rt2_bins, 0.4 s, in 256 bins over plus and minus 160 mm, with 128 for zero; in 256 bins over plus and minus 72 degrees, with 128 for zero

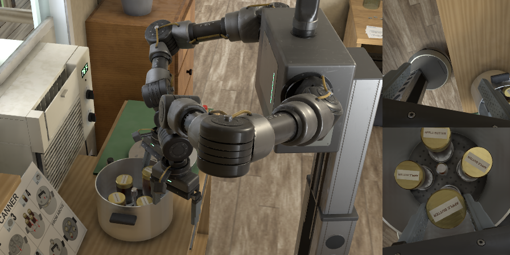R 466 -95 155, 25 17 -95, 57 -82 0, 57. L 401 316 369, 0 0 -100, 77 -64 0, 110. Base. Camera 441 1367 1334, -6 -82 -56, -100 6 2

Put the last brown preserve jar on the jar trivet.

0 128 128 97 128 128 128 146 128 128 128 128 128 128 0 128 128 128
